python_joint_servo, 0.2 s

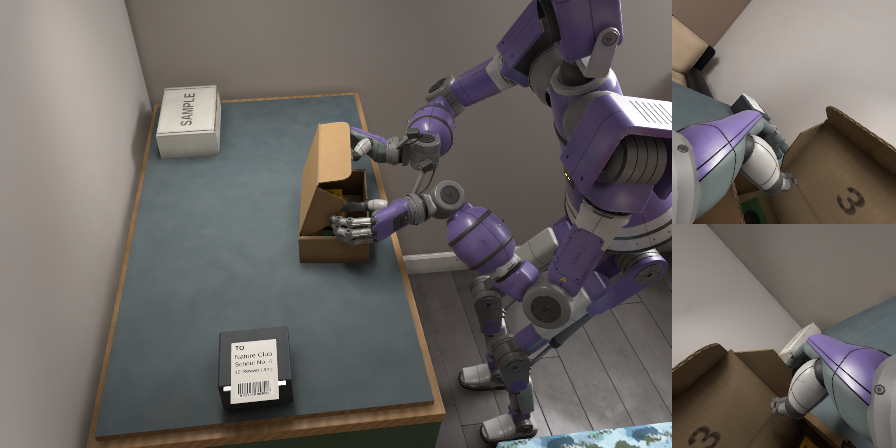R joints 58 40 -62 124 -41 -82 159, 554 -127 993, 91 40 -14, 42 -90 13, 31, tips 15 24 124, 21 70 126, 4 71 125, -13 70 121. L joints 38 14 -41 120 -55 -68 138, 552 75 993, 92 -37 -15, -39 -91 -13, 31, tips 16 -24 124, 21 -71 126, 4 -70 125, -12 -70 122. Torso joints 417. Base. Camera 664 939 1796, -9 -72 -69, -99 12 0
right.servo_j([1.008, 0.702, -1.083, 2.165, -0.711, -1.432, 2.782])
right.gripper.move(0.031)
right.move_thumb(0.015, 0.024, 0.124)
right.move_index(0.021, 0.070, 0.126)
right.move_middle(0.004, 0.071, 0.125)
right.move_ring(-0.013, 0.070, 0.121)
left.servo_j([0.670, 0.247, -0.711, 2.096, -0.954, -1.191, 2.401])
left.gripper.move(0.031)
left.move_thumb(0.016, -0.024, 0.124)
left.move_index(0.021, -0.071, 0.126)
left.move_middle(0.004, -0.070, 0.125)
left.move_ring(-0.012, -0.070, 0.122)
torso.move(0.417)
base.move(0.000, 0.000, 0.000)

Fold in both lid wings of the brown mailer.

right.servo_j([1.024, 0.739, -1.061, 2.212, -0.626, -1.418, 2.737])
right.gripper.move(0.029)
right.move_thumb(0.015, 0.023, 0.124)
right.move_index(0.021, 0.068, 0.125)
right.move_middle(0.004, 0.069, 0.124)
right.move_ring(-0.013, 0.071, 0.121)
left.servo_j([0.691, 0.261, -0.690, 2.129, -0.865, -1.201, 2.334])
left.gripper.move(0.029)
left.move_index(0.021, -0.068, 0.125)
left.move_middle(0.004, -0.069, 0.125)
